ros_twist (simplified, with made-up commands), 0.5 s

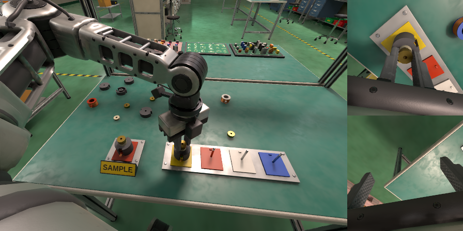R 250 -420 281, 0 1 -100, 20 98 1, 110. L 331 102 70, 0 0 -100, 85 -53 0, 23. Base. Head 24 45. Camera 115 33 401, 65 29 -70, 41 -91 0

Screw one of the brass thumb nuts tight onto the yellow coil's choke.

right_twist: {linear: {x: 0.000, y: 0.000, z: 0.000}, angular: {x: 0.00, y: 0.00, z: 0.00}}
right_gripper: {position: 0.110}
left_twist: {linear: {x: -0.001, y: 0.000, z: 0.000}, angular: {x: 0.00, y: -0.01, z: -2.04}}
left_gripper: {position: 0.014}
cmd_vel: {linear: {x: 0.000, y: 0.000}, angular: {z: 0.000}}
head: {pan: 0.00, tilt: 0.00}
